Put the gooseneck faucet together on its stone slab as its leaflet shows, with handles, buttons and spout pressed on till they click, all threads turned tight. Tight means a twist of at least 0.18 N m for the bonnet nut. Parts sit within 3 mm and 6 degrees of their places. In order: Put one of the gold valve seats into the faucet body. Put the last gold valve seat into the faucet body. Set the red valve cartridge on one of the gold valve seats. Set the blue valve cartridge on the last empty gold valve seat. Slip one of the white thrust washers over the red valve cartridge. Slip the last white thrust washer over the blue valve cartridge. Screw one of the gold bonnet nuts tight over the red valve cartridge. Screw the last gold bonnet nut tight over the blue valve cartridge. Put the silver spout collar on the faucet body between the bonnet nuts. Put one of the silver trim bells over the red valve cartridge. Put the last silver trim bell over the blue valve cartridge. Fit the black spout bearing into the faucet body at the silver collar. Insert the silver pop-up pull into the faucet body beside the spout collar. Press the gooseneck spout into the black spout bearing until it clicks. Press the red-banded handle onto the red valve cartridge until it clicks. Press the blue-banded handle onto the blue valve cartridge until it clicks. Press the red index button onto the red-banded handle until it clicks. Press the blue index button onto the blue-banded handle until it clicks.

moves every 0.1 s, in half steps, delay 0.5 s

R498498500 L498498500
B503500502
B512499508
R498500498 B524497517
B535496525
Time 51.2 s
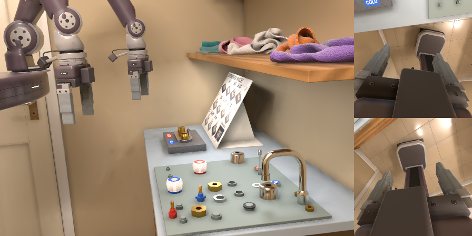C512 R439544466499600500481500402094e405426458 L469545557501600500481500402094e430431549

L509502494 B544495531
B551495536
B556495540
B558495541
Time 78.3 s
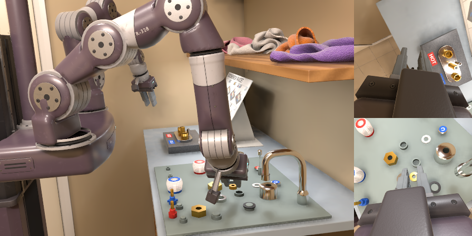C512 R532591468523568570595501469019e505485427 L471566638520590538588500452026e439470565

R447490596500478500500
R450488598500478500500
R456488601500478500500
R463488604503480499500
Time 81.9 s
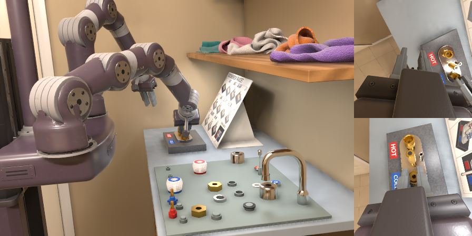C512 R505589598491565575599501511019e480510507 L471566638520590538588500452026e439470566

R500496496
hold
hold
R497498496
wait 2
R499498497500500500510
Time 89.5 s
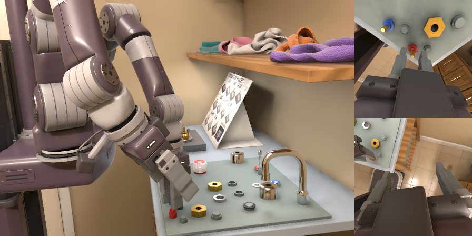C512 R498562397547583529552500415094e450458417 L495596448500600499561499421029e466485484

hold
hold
hold
hold
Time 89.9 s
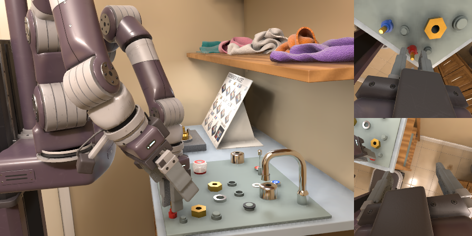C512 R498562397547583529552500415094e451458417 L495597448500600499561499421029e467487484

hold
Re495510506 L497470501e489490514
L499440506e482472527
L500432538500496500500e484454543
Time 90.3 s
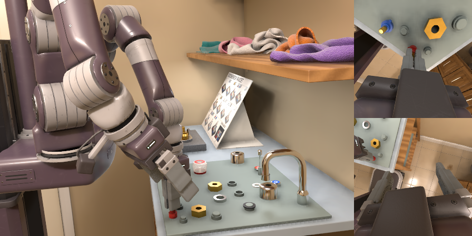C512 R498562397547583529552500415094e451458417 L495597448501600500561499421007e467487483

L503438572500492500500e489444555
L503456595502488501500e493448561
L502474606502484501500e497460561
L505486609502480501500e499468562
L505490609502478501500e501472558
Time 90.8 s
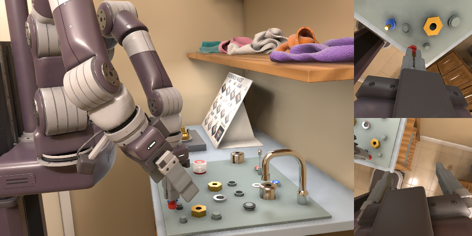C512 R498562397547583529552500415094e450459418 L495589449501600499561499421007e464483487

L503490608502476501500e499474557
L502492610503474499500e497478556
L504492611503472499500e496482558
L504492611502470501500e497484556
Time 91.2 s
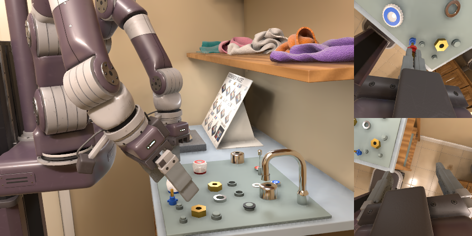C512 R498562397547583529552500415094e450459418 L496581470501600499569498428007e462472500

L504492611502468501500e495486556
L502492610503466499500e493488552
L503492608503464499500e493490550
L505492609503464499500e496494549
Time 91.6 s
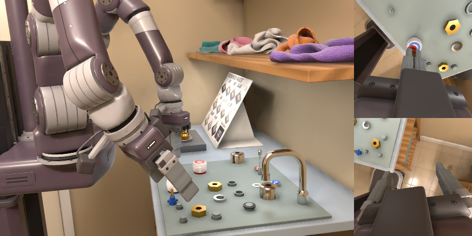C512 R498562397547583529552500415094e450459417 L497579496501600499583499444007e462465516

L503492608503464499500e497496547
L503492608503462499500e497498547
L505492609503462499500e500500547
L505492609503464499500e500504547
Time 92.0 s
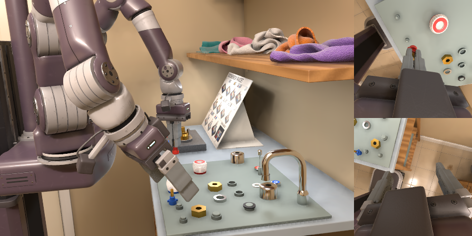C512 R498562397547583529552500415094e450459417 L498578517501600499593499463007e461463525

L505492609502466501500e502506546
L505492609502466501500e504508546
L505492609504468500500e506508547
L504492611504472500500e507510550
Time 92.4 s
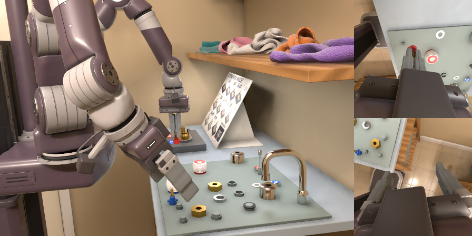C512 R498562398547583529552500415094e450459417 L499577540501600499600499490007e460462536

L505492609502474501500
L504494611502474501500
L504494611503476499500
L505492609503480499500
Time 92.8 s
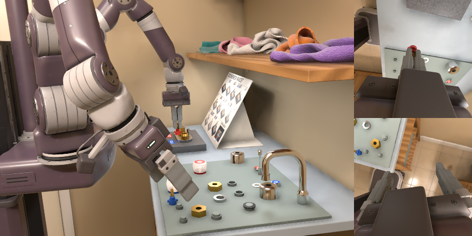C512 R498562398547583529552500415094e450459417 L500575564501600499599499516007e460463547

L503494608503482499500
L505500609503484499500
L504512606502486501500
L504524597502488501500
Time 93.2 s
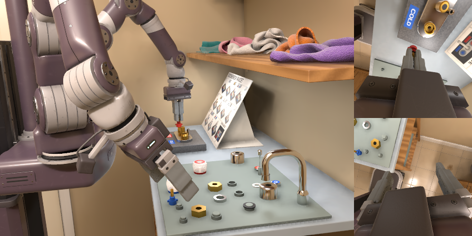C512 R498562398547583529552500415094e450459417 L501574588501600500594499535007e461466559

L502536565503492499500
L500542533
L499526511
hold
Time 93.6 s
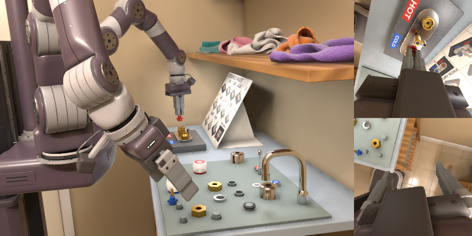C512 R498562398547583529552500415094e450459417 L502573611501600500588499547007e463472571

hold
hold
L498502499
L501506498
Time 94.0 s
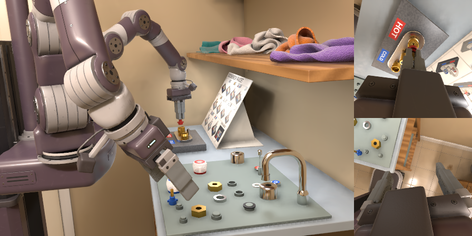C512 R498562398547583529552500415094e450459417 L502581623500600500586500551007e466481581

L501510498
L498514499
L498518499
L498518499
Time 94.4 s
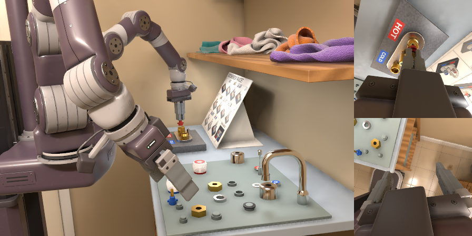C512 R498562398547583529552500415094e450459417 L502581623501600501586499551007e467481581

L498510499
hold
L498500499
hold
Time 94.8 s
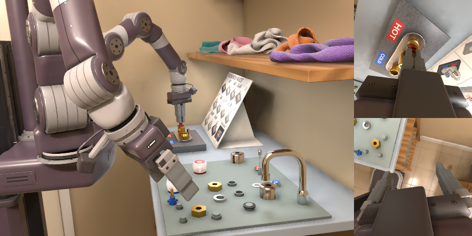C512 R498562398547583529552500415094e450459417 L502584623501600501586499551007e467483582

hold
hold
L498498499500500500513
hold
hold
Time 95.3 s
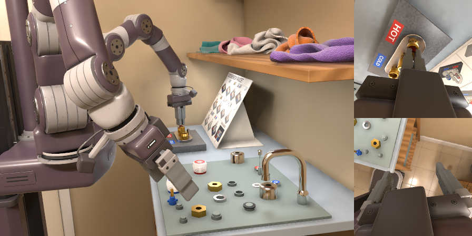C512 R498562398547583529552500415094e450459417 L502587623501600501586499551007e468484583

hold
L499484497
L499458493
L498448468
L495462429500504500500
L493482403500508500509
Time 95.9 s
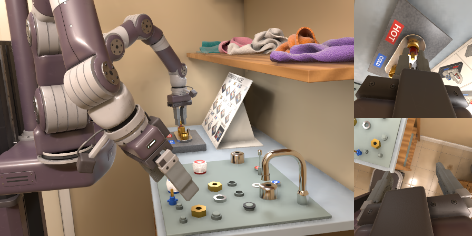C512 R498562398547583529552500415094e450459417 L502587623501600501586499551020e468484583

L491494394500508500500
L491500394497510501500
L492502392497514501500
L491504394498514499500
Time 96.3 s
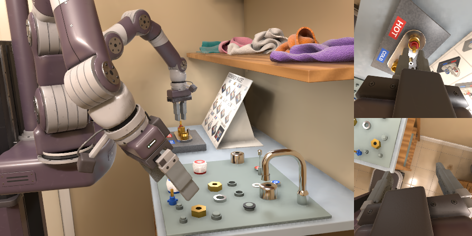C512 R498562398547583529552500415094e450459417 L502579618501600501586499550020e466477576

L491506394498516499500
L491504394497518501500
L491504394497522501500
L492506392497524501500
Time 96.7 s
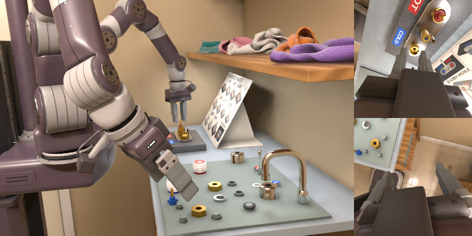C512 R498562398547583529552500415094e450459417 L501578598501600502589498545029e464471566

L492506392497526501500
L492504392498528499500
L493504395498528499500
L493504395497530501500
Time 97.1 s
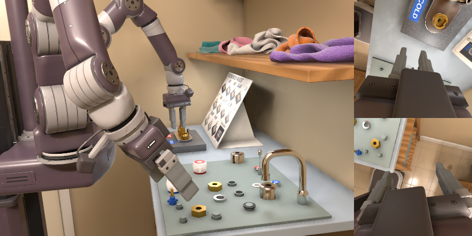C512 R498562398547583529552500415094e450459417 L500579572501600501595498532029e463466551

L491506394497532501500
L491506394497532501500
L493504395497532501500
L493504395496530500500
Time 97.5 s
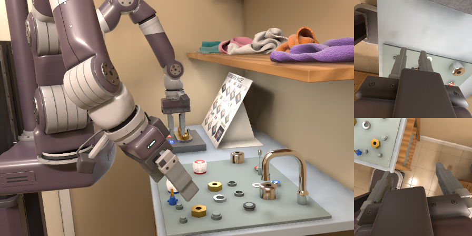C512 R498562398547583529552500415094e450459417 L499581548501600502599498513029e462464540

L493506395496530500500
L493506395497528501500
L493504395497526501500
L492506392497524501500
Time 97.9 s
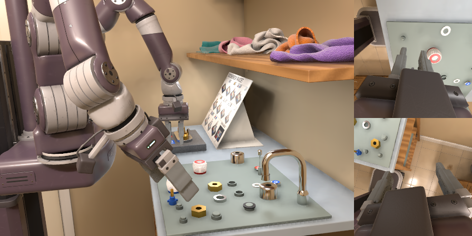C512 R498562398547583529552500415094e450459417 L497582528501600502600499492029e462464531

L494506393497522501500
L494508393496520500500
R499498502 L492512396496518500500
L494518412498514499500
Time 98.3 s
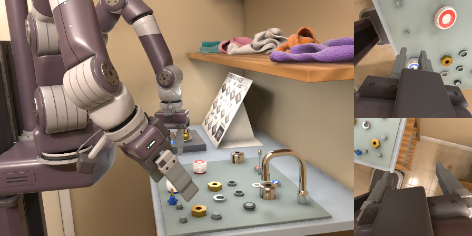C512 R498562397547583529552500415094e450459417 L496583502501600501595500468029e463467516

L496524436498508499500
L498520463497504501500
hold
L498500499
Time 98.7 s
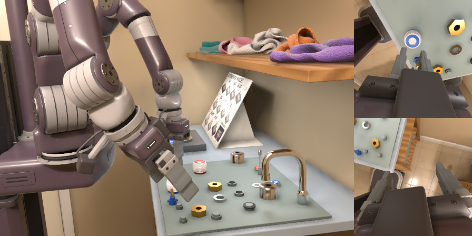C512 R498562397547583529552500415094e450459417 L495584481501600501589500455029e463471506

hold
hold
L500522500
L500544500
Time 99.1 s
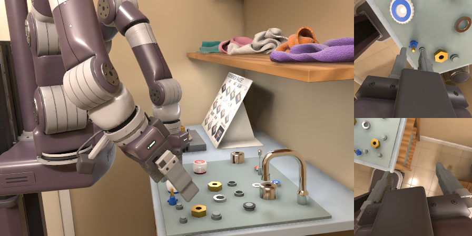C512 R498562397547583529552500415094e450459417 L494589466500600500586500449029e464476497

L499542502
L499526502
hold
L498502504
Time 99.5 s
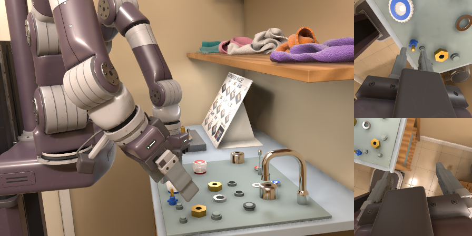C512 R498562397547583529552500415094e450459417 L494589466500600500586499449029e464476496

hold
L499500502500500500472
hold
hold
